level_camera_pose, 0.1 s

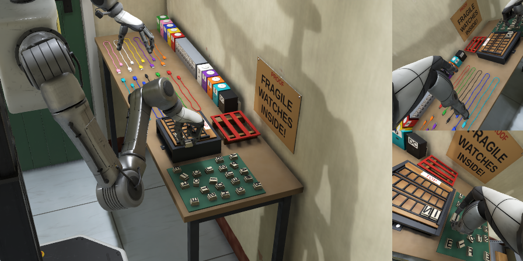R -22 958 1366, -6 100 -1, 97 7 23, 10, tips 16 32 134, 16 68 135, 7 48 68, -11 46 61. L -235 810 1774, 0 100 0, -100 0 8, 104, tips 9 10 133, 25 -112 135, 6 -113 135, -11 -113 131. Base. Camera 1048, 0 56 83, 100 0 0
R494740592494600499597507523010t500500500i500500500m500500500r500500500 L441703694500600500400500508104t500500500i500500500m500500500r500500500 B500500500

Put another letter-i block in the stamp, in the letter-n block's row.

R490735601493600498595507529000t500508498i501492498m500500499r500501500
